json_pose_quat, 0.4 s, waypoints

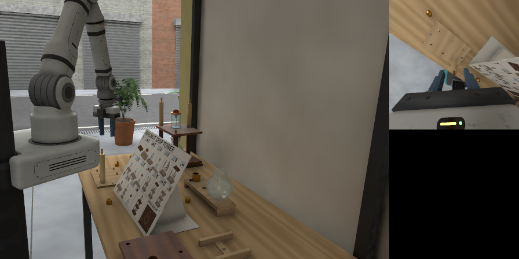R 378 130 953, 1 0 -100, 23 -97 0, 46. Base. Camera -512 -984 1293, 79 57 -22, 59 -81 3
{"arm": {"position": [0.378, 0.130, 0.953], "rotation": [0.000, -0.993, -0.117, -0.003], "gripper": 0.046}, "base": [0.000, 0.000, 0.000]}

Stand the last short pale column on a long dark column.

{"arm": {"position": [0.342, 0.124, 0.923], "rotation": [0.001, -0.993, -0.117, 0.000]}}
